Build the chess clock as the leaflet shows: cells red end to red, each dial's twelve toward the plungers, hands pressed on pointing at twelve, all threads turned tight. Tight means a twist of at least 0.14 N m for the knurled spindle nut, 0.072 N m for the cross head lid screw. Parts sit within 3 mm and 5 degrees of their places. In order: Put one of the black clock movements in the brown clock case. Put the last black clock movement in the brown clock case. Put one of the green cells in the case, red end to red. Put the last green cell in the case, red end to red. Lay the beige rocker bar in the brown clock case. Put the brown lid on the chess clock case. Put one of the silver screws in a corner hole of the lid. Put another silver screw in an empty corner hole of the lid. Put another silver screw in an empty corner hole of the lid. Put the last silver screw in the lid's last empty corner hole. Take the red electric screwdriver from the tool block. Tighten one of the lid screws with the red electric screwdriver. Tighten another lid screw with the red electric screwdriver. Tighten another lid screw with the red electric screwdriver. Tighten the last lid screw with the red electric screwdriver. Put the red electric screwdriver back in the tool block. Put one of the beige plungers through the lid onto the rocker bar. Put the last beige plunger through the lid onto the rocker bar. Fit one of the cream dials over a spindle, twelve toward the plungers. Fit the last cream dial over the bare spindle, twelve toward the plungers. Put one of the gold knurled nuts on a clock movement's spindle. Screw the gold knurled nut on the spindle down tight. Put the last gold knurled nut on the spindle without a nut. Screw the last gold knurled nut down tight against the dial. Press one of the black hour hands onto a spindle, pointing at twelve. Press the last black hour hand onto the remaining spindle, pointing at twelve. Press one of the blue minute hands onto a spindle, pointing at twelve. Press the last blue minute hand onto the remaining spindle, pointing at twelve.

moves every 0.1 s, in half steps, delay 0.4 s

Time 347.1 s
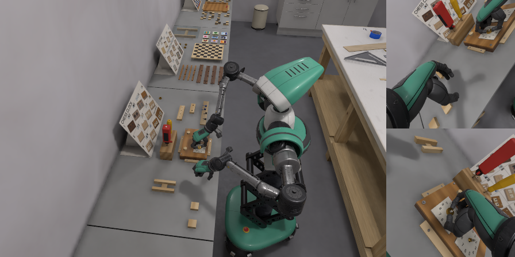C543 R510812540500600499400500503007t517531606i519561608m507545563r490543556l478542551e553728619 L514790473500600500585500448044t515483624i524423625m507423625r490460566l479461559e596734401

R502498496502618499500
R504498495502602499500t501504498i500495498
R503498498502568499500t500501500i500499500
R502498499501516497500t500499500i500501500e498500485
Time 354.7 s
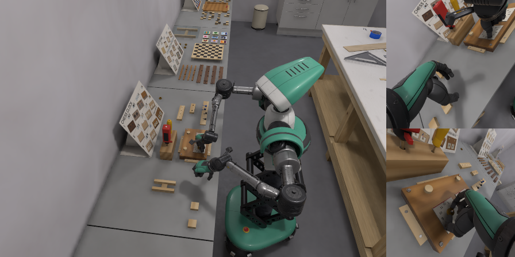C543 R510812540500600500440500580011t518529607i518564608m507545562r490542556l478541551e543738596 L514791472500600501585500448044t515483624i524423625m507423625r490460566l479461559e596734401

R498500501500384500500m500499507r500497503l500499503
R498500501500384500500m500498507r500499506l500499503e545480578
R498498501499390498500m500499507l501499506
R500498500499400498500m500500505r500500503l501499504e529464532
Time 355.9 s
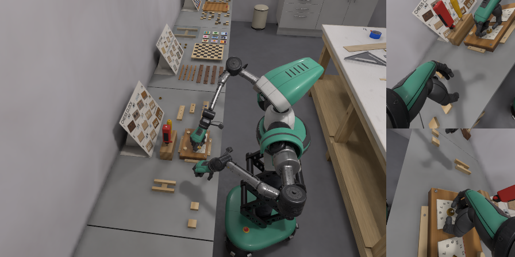C543 R509812539500600501451501413015t517526606i517568608m507544573r490540565l479539559e557722623 L514791472500600501585500448044t515483624i524423625m507423625r490460566l479461559e596734401

R501502497501408497500
R502502496500396500500
R502500496500386500500
R502500496502384499500e453514400
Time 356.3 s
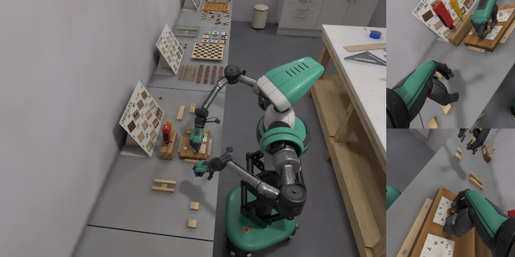C543 R509812539500600501500501400015t517526606i517568608m507544574r490540566l479539559e557742627 L514791472500600500585500448044t515483624i524423625m507423625r490460566l479461559e596734401

R502500496502384499500
R503500498503384501500e463488389
R504500500504384500500
R501498502506384501500t500501500i500499500e482480401
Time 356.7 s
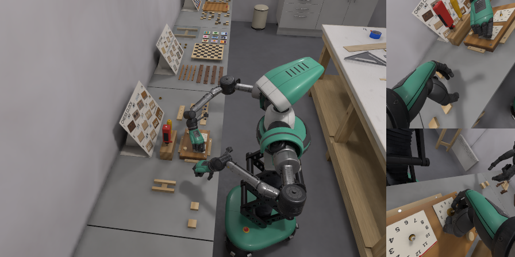C543 R509812539500600499564499423015t517526606i517568608m507544574r490540566l479539559e549750613 L514791472500600500585500448044t515483624i524423625m507423625r490460566l479461559e596734401

R500498500506410501500t500505500i501495500
R498498501504448502500
R499498503504478502500i500495500
Rt500498500i500495500
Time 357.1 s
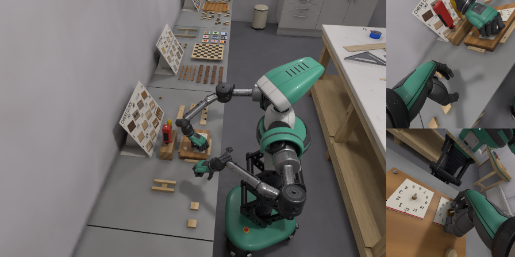C543 R510812538501600498600499503014t517526606i517567608m507544574r490540566l479539559e543748592 L514791472500600500585500448044t515483624i524423625m507423625r490460566l479461559e596734401

Rt500500499i500498499
Rt501504497i501496497m500500497r500501498l500500498
Rt501509496i501494496r500500497
R497500499500532500500m500500497r500500497l501500497
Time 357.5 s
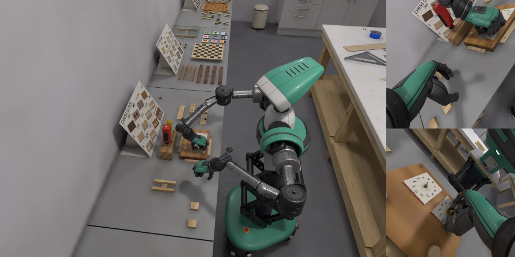C543 R510812538501600500598499519010t517528607i518561608m507544574r490540566l479539559e543747587 L514791472500600500585500448044t515483624i524423625m507423625r490460566l479461559e596734401

R498500501498578501500t500508497i501492497m500500497r500500497e505504553
R497500502498608501500m500500497r500500497l501501498
R498502504498616501500m500500497r500500497l500501498
R498502504498616501500m500500497r500500497l500500498e529502609
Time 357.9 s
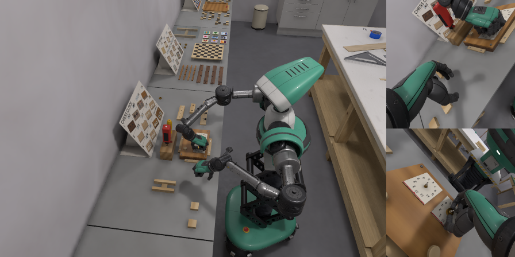C543 R510812538500600500600500504007t518531606i518561607m507544571r490540562l479539557e543747588 L514791472500600501585500448044t515483624i524423625m507423625r490460566l479461559e596734401

R499502503498616501500t502507497i502491496m500500497l500500498
R499502503498616501500m500500497r500501498l500501498e545484604
R500502504497616502500
R500502504497608502500m500501498r499501498l500501498e544466576
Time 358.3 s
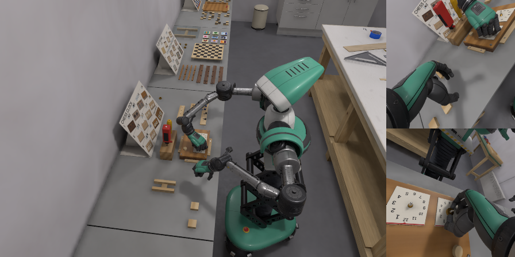C543 R509812538500600501578500438007t517531606i518562608m507544567r490540559l479540554e546748606 L514791472500600501585500448044t515483624i524423625m507423625r490460566l479461559e596734401

R502502503497596502500e535448554
R502500503499586503500
R501500502499574503500m500501499r500502499e513428511
R503500501498564501500
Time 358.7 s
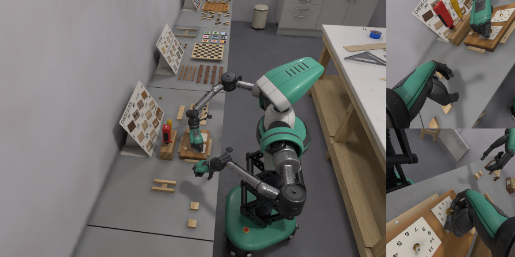C543 R509812539500600500500500400007t517531606i519562608m507544564r490541557l478541552e555744625 L514791472500600500585500448044t515483624i524423625m507423625r490460566l479461559e596734401

R503500501498558501500e498432482
R506500501500556500500
R506500501500560500500
R504500500500568500500
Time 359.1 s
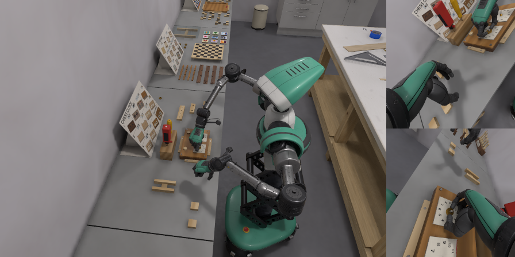C543 R509812540500600500451500413008t517531606i519562608m507545563r490543556l478541551e558730628 L514791472500600500585500448044t515483624i524423625m507423625r490460566l479461559e596734401

R503500501499574503500e489526493
R503500501499588503500
R503498498501604502500e463518448
R502498496501614502500
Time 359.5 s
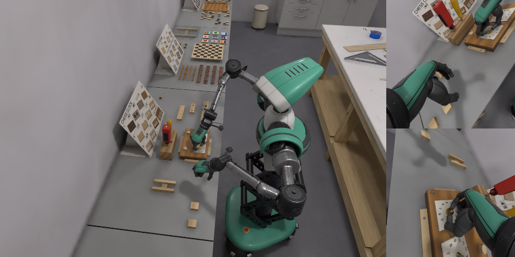C543 R509812540501600500422501438008t517531606i519562608m507546563r490543556l478541551e558727626 L514791472500600500585500448044t515483624i524423625m507423625r490460566l479461559e596734401

R502498496501616502500e453518412
R502498496501616502500
R502498496501616502500e464532407
R502498496500616500500
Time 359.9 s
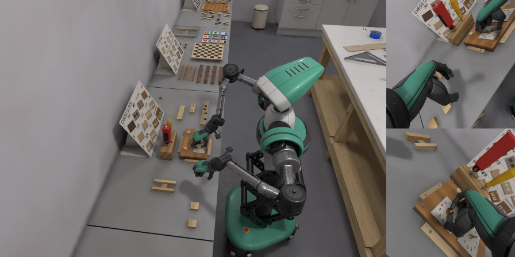C543 R510812540500600499401501513007t517531607i519561608m507546563r490543556l478541551e552731618 L514791472500600500585500448044t515483624i524423625m507423625r490460566l479461559e596733401

R502498496500614500500t502506497i501492496e480540421
R502498496502586499500t501503499i500497499
R501498497502546499500t500499500i500501500
R500500500502482499500
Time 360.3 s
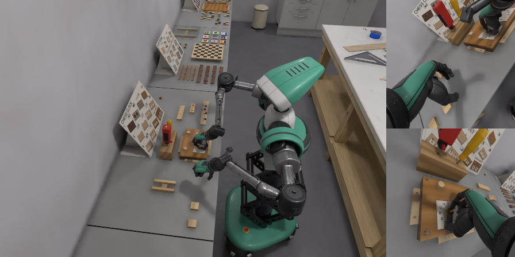C543 R510812540500600499442501582007t517531607i519562608m507546563r490543556l478541551e544738601 L514791472500600500585500448044t515483624i524423625m507423625r490460566l479461559e596734401

R498500501502426499500t500498500i500501500
R497498502500394500500t500497500i500502499e516458568
R499498503500384500500t500495500i500504500
R499498503502384499500i500503500e532460586
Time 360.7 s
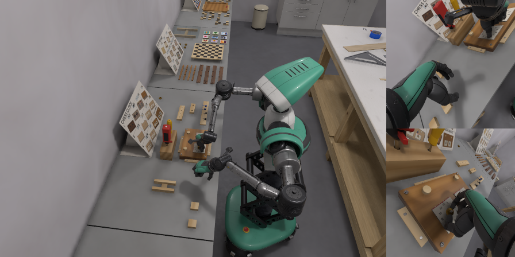C543 R510812540500600500462500593009t517530607i518563609m507546563r490543556l478541551e543742594 L514791472500600500585500448044t515483624i524423625m507423625r490460566l479461559e596734401

R498500501502384499500t500499500i500502500m500499505r500499502l501498502
R497500499500384500500i499501500m500499506r500498506l500498505e544478588
R498502501499384498500m500500506r500499504l500498505
R498500501499392498500m500500506r500499503e540476558
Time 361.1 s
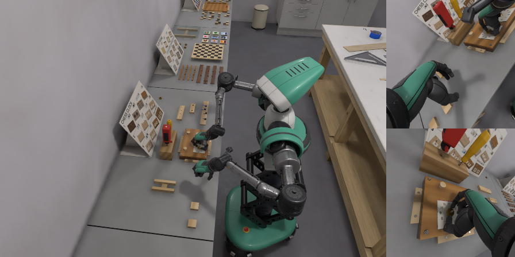C543 R510812540500600501404500529016t517525607i518567608m507545563r490543556l478541551e547734609 L514791472500600501585500448044t515483624i524423625m507423625r490460566l479461559e596734401

R498498501499404498500m500499505r500498503l501500502e528464530
R500500500500414500500r500498503l501500502e515450502 Le500498500
R497498499498428501500r500500502
R496498500497442499500r500500502l500500502
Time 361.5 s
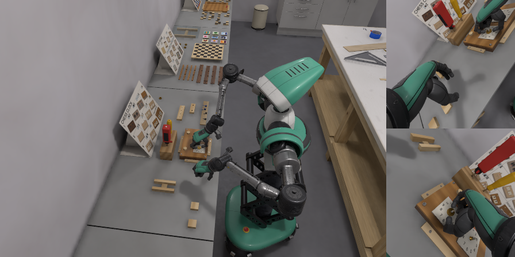C543 R509812540501600501408501460015t517526607i517567608m507545570r490541561l478539556e556729624 L514791472500600500585500448044t515483624i524423625m507423625r490460566l479461559e596734401

R494498499499450498500e498520508
R496500498500448500500r500500502e501568528
R500502500500438500500m500500501e499600529
R501502502500426500500
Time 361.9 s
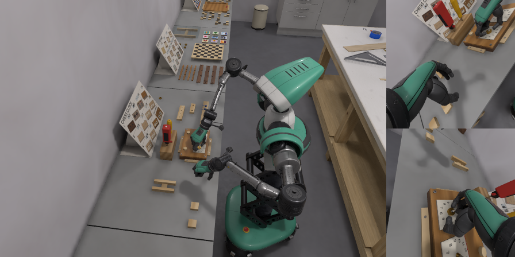C543 R509812539500600501445501416015t517526607i517568608m507544573r490540564l479539559e558721623 L514791472500600500585500448044t515483624i524423625m507423625r490460566l479461559e596734401

R500502500502416499500
R501502497502404499500e471554457
R501502494501392497500
R504500495501384497500e456526412
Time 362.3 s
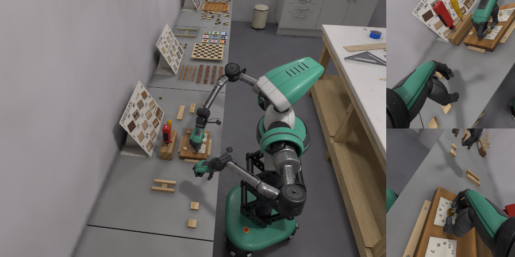C543 R509812539500600500481500402015t517526607i517568608m507544574r490540566l479539559e557737628 L514791472500600500585500448044t515483624i524423625m507423625r490460566l479461559e596734401

R504502495502384499500
R503500498503384501500e461506395
R502500499503384501500
R503498501504384500500e477492394
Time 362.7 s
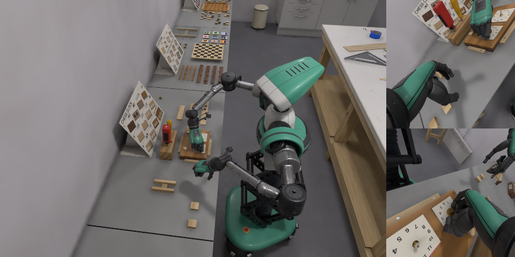C543 R509812539500600499561499421015t517526607i517568608m507544574r490540566l479539559e550746615 L514791472500600500585500448044t515483624i524423625m507423625r490460566l479461559e596733401

R503498501504390500500t500503500i500497500
R500498500504422502500t501505500i501495500
R498500501504458502500i501494500
R499500503504482502500t500499500i501495500
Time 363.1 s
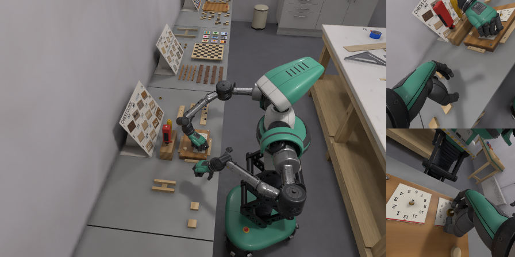C543 R510812538501600498600499490015t517526607i517568608m507544574r490540566l479539559e543747595 L514791472500600500585500448044t515483624i524423625m507423625r490460566l479461559e596733401

Rt500499499i500499499
Rt500503498i500497498m500500499r500501499l500500499
Rt501507497i501495497m500500497r500500497l501500497
Rt500508497i501494497
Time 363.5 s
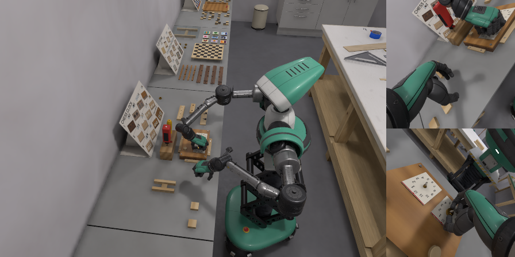C543 R510812538501600499598500518009t518529607i518562608m507544574r490540566l479539559e543746587 L514791472500600500585500448044t515483624i524423625m507423625r490460566l479461559e596733401

R500498500500508500500t500508497i501492496m500500497r500500497l501501497
R500500500500546500500t500508497i501491496m500500497r500500497e502500527
R497500499498588501500m500500497r500500497l500500498
R497502502498610501500m500500497r500500497l500500498e511504587
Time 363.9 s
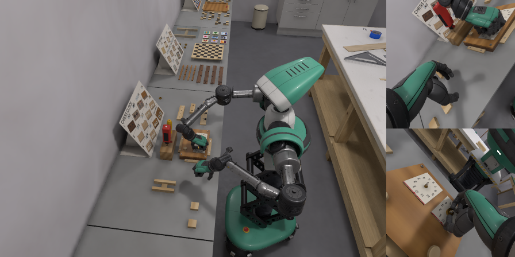C543 R510812538500600500598500519007t518530606i518561607m507544572r490540563l479539557e543746587 L514791472500600500585500448044t515483624i524423625m507423625r490460566l479461559e596733401

R497502502498616501500m500500497r500500497l500500498
R498502504498618501500e533498611
R498502504498618501500m500500497r500501498l500501498
R498502504498616501500e546482601
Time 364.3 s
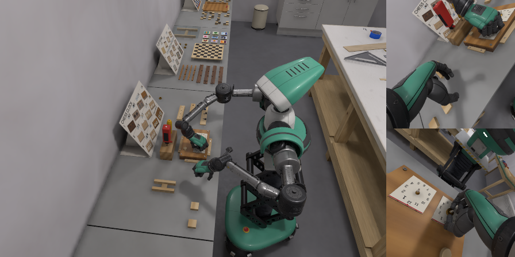C543 R510812538500600500595500469007t517531606i518562608m507544568r490540560l479540554e544747597 L514791472500600501585500448044t515483624i524423625m507423625r490460566l479461559e596733401

R499502503497614502500
R500502504497604502500m500501498r499501499l500501499e543460570
R500502504497594502500e530436541
R499500503498584501500
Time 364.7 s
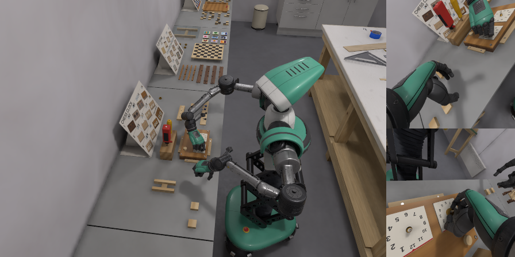C543 R509812539500600501541501409007t517531606i518562608m507544564r491541557l479541552e551745618 L514791472500600501585500448044t515483624i524423625m507423625r490460566l479461559e596733401

R501500502498570501500r500502499
R501500502498558501500
R502500503498554501500e501446483
R504500502500554500500e501482497
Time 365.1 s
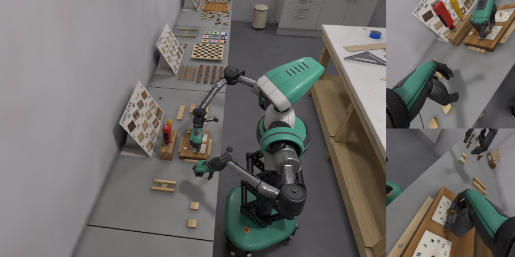C543 R509812539500600500468501405007t517531606i518562608m507545563r490541556l478542551e557733627 L514791472500600501585500448044t515483624i524423625m507423625r490460566l479461559e596733401

R503500501500562500500
R503500501500570500500e495528503
R503500501498576501500
R502500499500590500500e475522471
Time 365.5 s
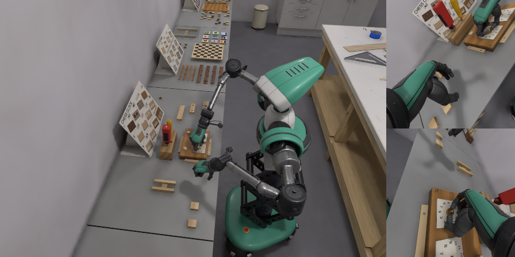C543 R509812540500600500434500425007t517531606i518562608m507545563r490543556l478542551e558724625 L514791472500600501585500448044t515483624i524423625m507423625r490460566l479461559e596733401

R502498499500606500500
R502498499501614502500e454520425
R503500498501616502500
R503498498501618502500e458526408
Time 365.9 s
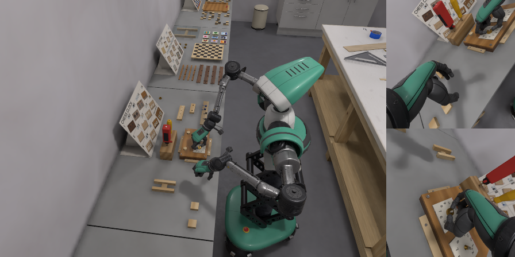C543 R509812540501600500406501465007t517531606i518562608m507545563r490543556l478542551e556729624 L514791473500600500585500448044t515483624i524423625m507423625r490460566l479461559e596733401

R503498498500618500500
R503498498500618500500e474538415
R505500497502612499500t502506497i502492496
R505500497501582497500t501502499i501497499
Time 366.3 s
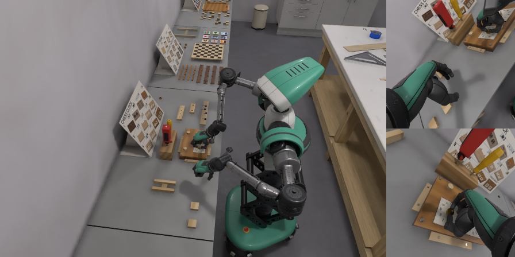C543 R510812540499600499415500553007t517531606i518562608m507545563r490543556l478542551e547734608 L514791472500600500585500448044t515483624i524423625m507423625r490460566l479461559e596733401

R503498498501540497500t500499500i500501500
R500498500501478497500e502486511
R499500503502422499500t499498500i499502499
R499498503502392499500t500497500i500502500e516458568
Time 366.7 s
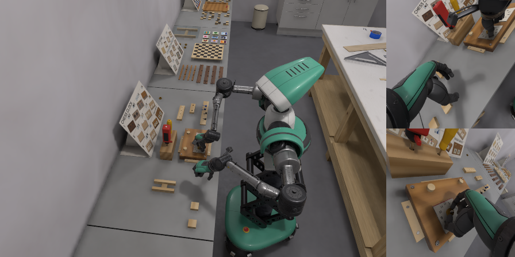C543 R510812540499600500466500594007t517531606i518562608m507545563r490543556l478542551e543742594 L514791472500600500585500448044t515483624i524423625m507423625r490460566l479461559e596733401

R499498503501386497500t499495501i499504500
R499498503501384497500t500497500m500500502r500499501l500499501e533464588
R498500501500384500500m500499506r500499502
R498500501500384500500m500498507r500498506l500499504e545474585
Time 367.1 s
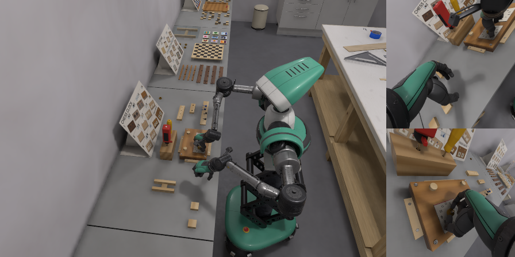C543 R510812540500600500422500563012t517528607i518565608m507545563r490543556l478542551e544737601 L514791472500600501585500448044t515483624i524423625m507423625r490460566l479461559e596733401

R498500501499386498500t501501500m500499507r500499504
R498498501499394498500m499500505l501499506
R498500501499404498500r500500502e527466528 Le500502500
R497500499500414500500m500500502l501499503
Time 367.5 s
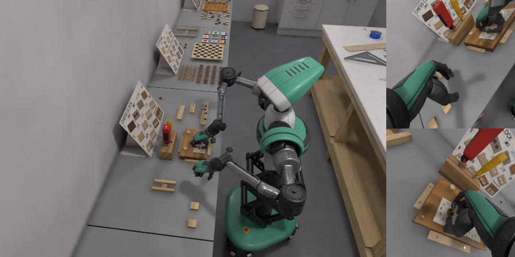C543 R509812540500600501401500486015t516526607i517568608m507543569r490541560l478540553e552731618 L514791472500600501585500448044t515483624i524423625m507423625r490460566l479461559e596733401

R497498499498430501500m500500501r500500502e505450485
R497498499497444499500i500500499r500500502l500500501e501476490
R494498499500450500500r500500502e498522508
R496500498500450500500r500500502e500570526
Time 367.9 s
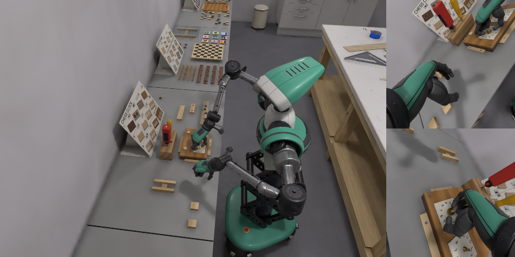C543 R510812540500600501431501428014t517527607i517568608m506543573r490541562l479539558e558724625 L514791472500600500585500448044t515483624i524423625m507423625r490460566l479461559e596733401

R500504500502440499500i500500501
R501502502501426497500i500500501m500500501r500499501
R502500499499416498500
R502502496499404498500
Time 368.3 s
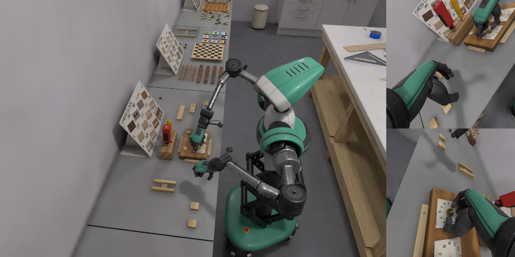C543 R509812539500600501457500410014t517527607i517568607m506543573r490541565l478539559e558727626 L514791472500600501585500448044t515483624i524423625m507423625r490460566l479461559e596733401

R502502496502392499500
R502500496502384499500e453528412
R502500496502384499500
R502500496502384499500e462504392
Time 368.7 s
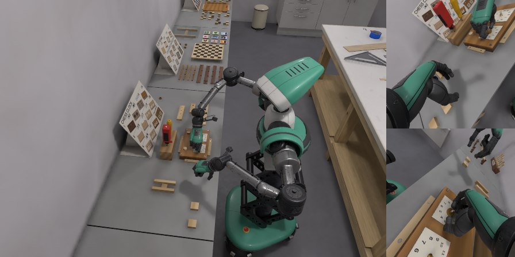C543 R509812539500600500524500403014t517527607i517568608m506543574r490540566l479539559e555743624 L514791472500600500585500448044t515483624i524423625m507423625r490460566l479461559e596733401

R503500498503384501500
R503498501504384502500
R503498501504390500500t500503500i500497500e486490408
R500498500504422500500t500504500i500495500
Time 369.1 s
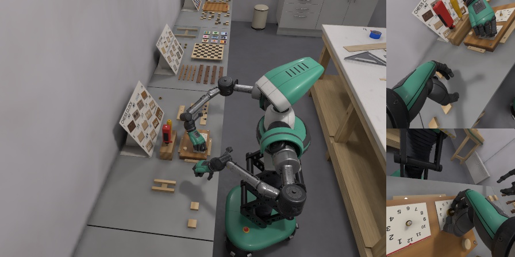C543 R510812538501600499587499451014t517527607i517568608m506543574r490540566l479539559e546747605 L514791472500600500585500448044t515483624i524423625m507423625r490460566l479461559e596733401

R500498500504458502500t500500499i501495500
R498500501504482502500i501495500
Rt500499499i500499499
Rt500504499i500497498m500500499r500500499
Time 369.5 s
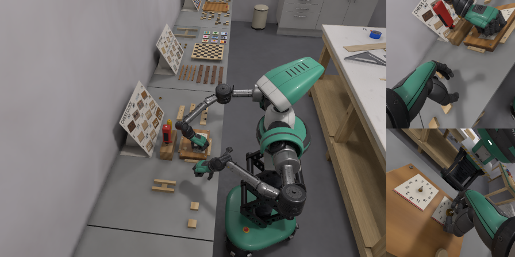C543 R510812538501600499599499514010t517529607i517564608m506543574r490540566l479539559e543746588 L514791472500600500585500448044t515483624i524423625m507423625r490460566l479461559e596734401

Rt501508498i501494497m500500497r500500497l500500497
R500498500501508502500l501500497
R500500500499546503500t501504498i501495498m500500497r500500497
R498502501498588501500t501506498i501494498m500500497r500500497l501501498e506506564
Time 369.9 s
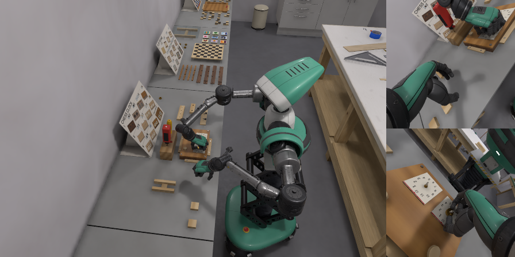C543 R510812538501600500598499519009t517528606i518562607m506543574r490540565l479539559e542746586 L514791472500600500585500448044t515483624i524423625m507423625r490460566l479461559e596733401

R498504504498612501500m500500497l501501498
R498504504498616501500t500507497i501493497m500500497r500500497l500500498e522502601
R499504506498616501500t501507497i501492496m500500497l500500498
R499504506497616499500i501491496m500500497r500501497l500500498e540492607
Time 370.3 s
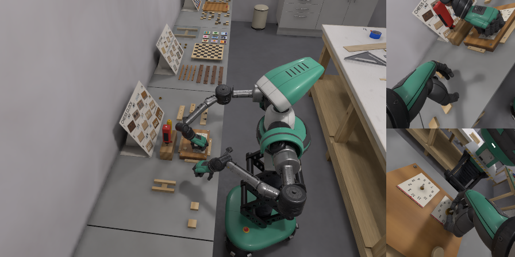C543 R510812538500600500598500478007t518531606i518561608m506543569r490540561l479540555e543747592 L514791472500600501585500448044t515483624i524423625m507423625r490460566l479461559e596733401

R500504504496618500500m500500497l500501498
R500504504497616502500e545472589
R502504503497604502500m500501498r499501499l500501499
R502504503498594501500e528438539
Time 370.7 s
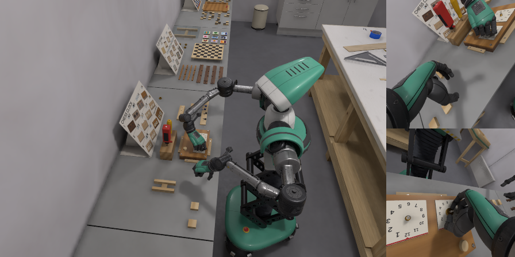C543 R509812538500600501559501419006t517531606i518562608m506543566r491540558l479540553e549746613 L514791472500600501585500448044t515483624i524423625m507423625r490460566l479461559e596733401

R501502502498582501500
R501502502498570501500m500501499r500502499l500501499e510418496
R504502502498560501500
R504502502498554501500e503452489
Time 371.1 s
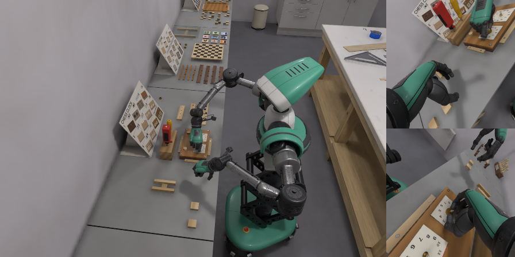C543 R509812539500600501481501402007t517531606i518562608m506544563r490541557l478541552e556738627 L514791472500600500585500448044t515483624i524423625m507423625r490460566l479461559e596734401

R506502501498554501500
R506502501500560500500
R504502500500568500500
R503502501498576501500
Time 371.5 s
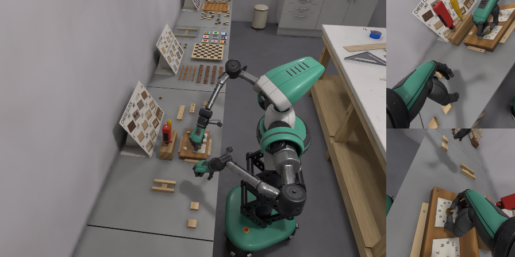C543 R509812540500600501446501416007t517531606i518562608m506545562r490543556l478542551e558724625 L514791472500600501585500448044t515483624i524423625m507423625r490460566l479461559e596733401

R503502501498590501500e476528472
R503502498499606503500
R503502498501614502500e453522423
R503500498501616502500
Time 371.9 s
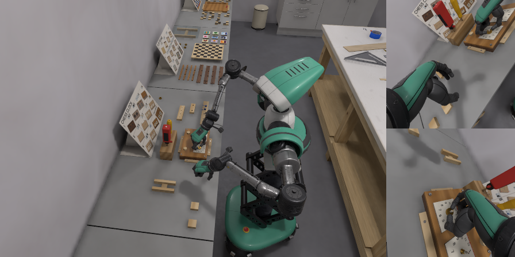C543 R509812540501600500413501450007t517531606i518562608m506545562r490543556l478542551e557728626 L514791472500600500585500448044t515483624i524423625m507423625r490460566l479461559e596733401

R502500496500616500500e458528408
R502500496500618500500
R502502496501618502500e472538409
R503502498502612499500t503506497i501493496
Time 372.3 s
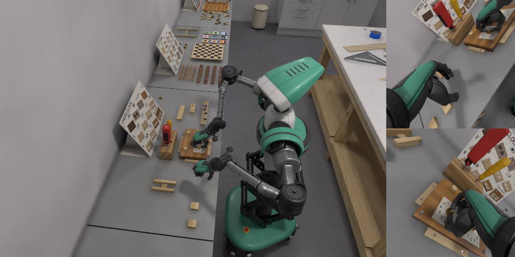C543 R510812540500600499403500525007t516531606i518562608m506545562r490543556l478542551e549733613 L514791472500600500585500448044t515483624i524423625m507423625r490460566l479461559e596734401

R502502496502582499500t502502499i501497499
R501502497502540499500t501499500i500501500
R497502499502478499500t501498500
R497502502502422499500t501497501i500502500e508468544
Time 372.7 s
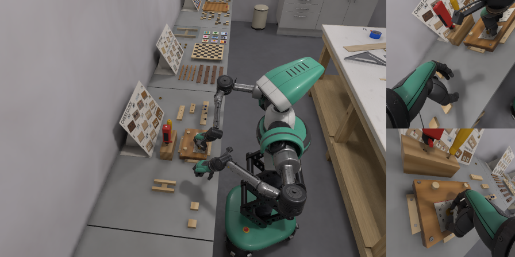C543 R511812540499600499452501588007t514531606i518562608m506545562r490543556l478542551e543740597 L514791472500600500585500448044t515483624i524423625m507423625r490460566l479461559e596733401

R499500503502392499500t500497501i499502500
R499500503502386499500t500495501i499504500e524454581
R499500503502384499500t500496500m500500501
R497498502502384499500t501499499m500499505r500499502l500499501
